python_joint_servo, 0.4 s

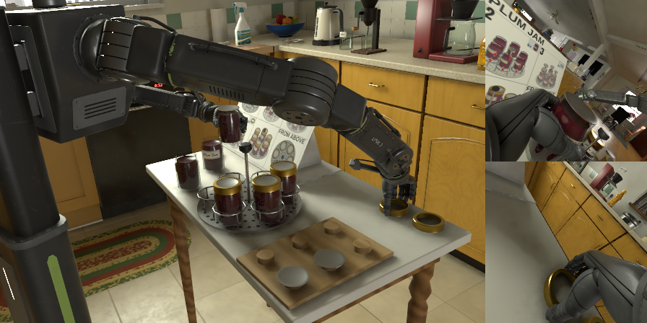R joints 65 63 -105 57 129 -19 -38, 545 -507 14, 0 0 -100, 99 12 0, 65, tips 13 0 105, 18 77 105, 3 78 105, -10 79 102, -23 75 91. L joints 57 29 -85 79 -18 41 158, 461 -66 176, -64 -76 -14, -77 64 1, 62, tips 12 -2 105, 17 -81 107, 3 -72 106, -11 -74 103, -24 -76 91. Torso joints 729. Base. Camera -354 -848 532, 68 62 -39, 65 -75 -7
right.servo_j([1.138, 1.095, -1.826, 1.003, 2.243, -0.328, -0.662])
right.gripper.move(0.065)
right.move_thumb(0.013, 0.000, 0.105)
right.move_index(0.018, 0.077, 0.105)
right.move_middle(0.003, 0.078, 0.105)
right.move_ring(-0.010, 0.079, 0.102)
right.move_little(-0.023, 0.075, 0.091)
left.servo_j([0.989, 0.509, -1.480, 1.377, -0.318, 0.708, 2.764])
left.gripper.move(0.062)
left.move_thumb(0.012, -0.002, 0.105)
left.move_index(0.017, -0.081, 0.107)
left.move_middle(0.003, -0.072, 0.106)
left.move_ring(-0.011, -0.074, 0.103)
left.move_little(-0.024, -0.076, 0.091)
torso.move(0.729)
base.move(0.000, 0.000, 0.000)

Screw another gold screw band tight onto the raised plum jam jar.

right.servo_j([1.139, 1.096, -1.827, 1.005, 2.242, -0.326, -0.661])
right.gripper.move(0.046)
right.move_thumb(0.013, 0.016, 0.104)
right.move_index(0.018, 0.069, 0.105)
right.move_middle(0.003, 0.074, 0.105)
right.move_ring(-0.010, 0.071, 0.102)
right.move_little(-0.023, 0.073, 0.092)
left.servo_j([0.991, 0.511, -1.481, 1.380, -0.319, 0.706, 2.766])
left.gripper.move(0.047)
left.move_thumb(0.014, -0.045, 0.099)
left.move_index(0.017, -0.065, 0.109)
left.move_middle(0.003, -0.059, 0.103)
left.move_ring(-0.011, -0.068, 0.103)
left.move_little(-0.024, -0.074, 0.092)
